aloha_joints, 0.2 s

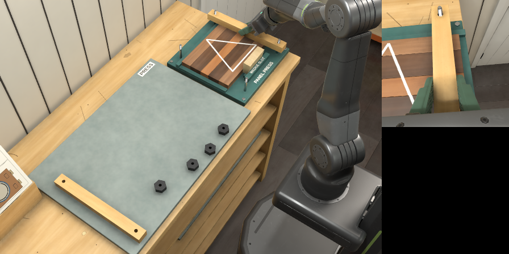R joints 32 22 90 36 37 -55, 532 -261 62, 65 1 -76, 0 -100 -1, 31. Torso joints 305. Base. Camera -26 854 1175, 34 -48 -81, -82 -58 0
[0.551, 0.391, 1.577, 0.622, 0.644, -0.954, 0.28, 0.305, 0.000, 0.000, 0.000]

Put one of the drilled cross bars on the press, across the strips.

[0.551, 0.394, 1.579, 0.624, 0.639, -0.957, 0.42, 0.305, 0.000, 0.000, 0.000]
